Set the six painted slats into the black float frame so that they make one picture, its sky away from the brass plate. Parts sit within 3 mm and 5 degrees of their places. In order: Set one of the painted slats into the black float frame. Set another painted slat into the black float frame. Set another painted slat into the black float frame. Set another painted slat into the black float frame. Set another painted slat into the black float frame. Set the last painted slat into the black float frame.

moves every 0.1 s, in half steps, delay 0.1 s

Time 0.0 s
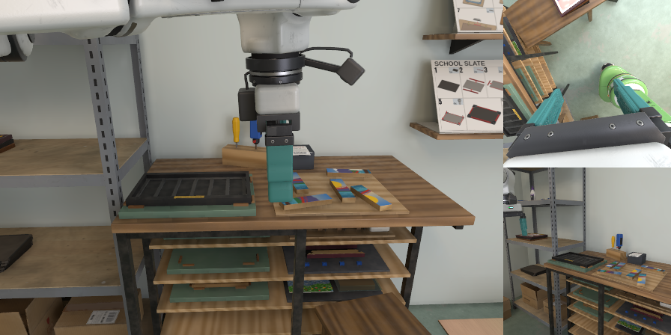C519 R512541363505600505498505400094e456489297

hold
B502499499
B506498495
B512496491
B519494487
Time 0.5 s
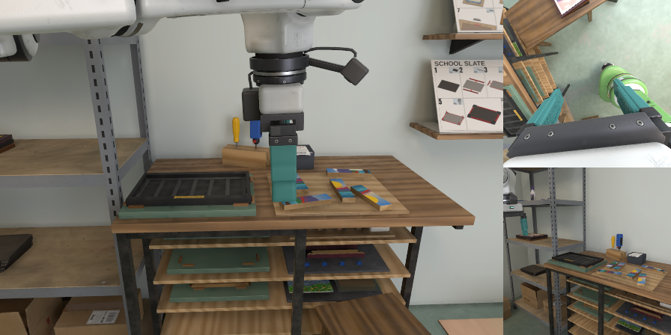C519 R514541363505600505497505400094e457489298

B524493482
B529491479
B534489476
B538487472
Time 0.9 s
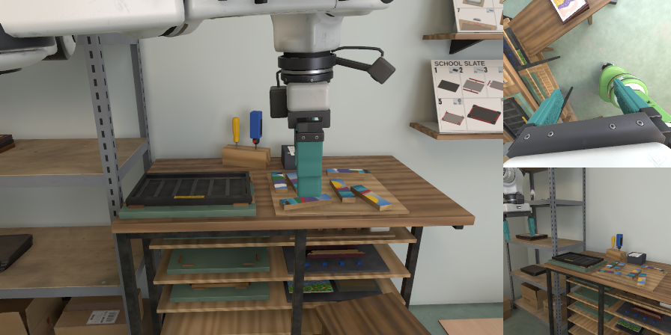C519 R526541367505600504490505401094e465489306

B540486470
B542486469
B544485468
B544485468
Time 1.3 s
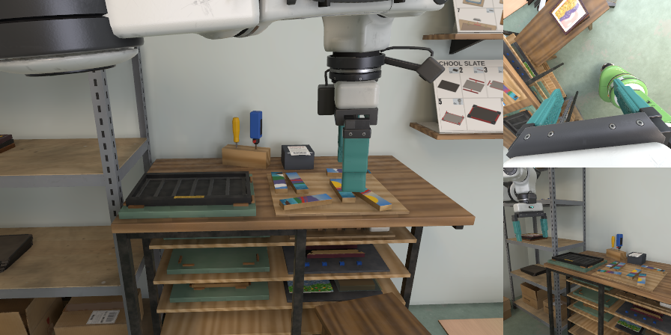C519 R542541371506600504481505402094e476489316

B543485469
B542486470
B539487471
B536488474
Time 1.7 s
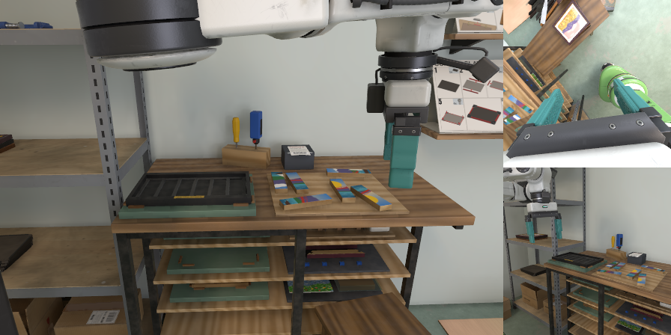C519 R559541374506600503472505404094e488489325

B532490477
B526491480
B521493485
B516495489
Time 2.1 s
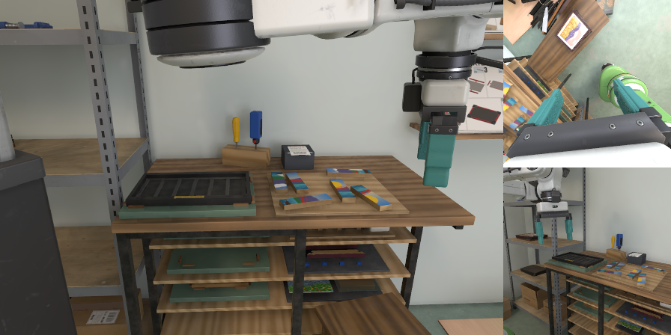C519 R570541374506600503466505406094e496489330

B509497493
hold
hold
hold
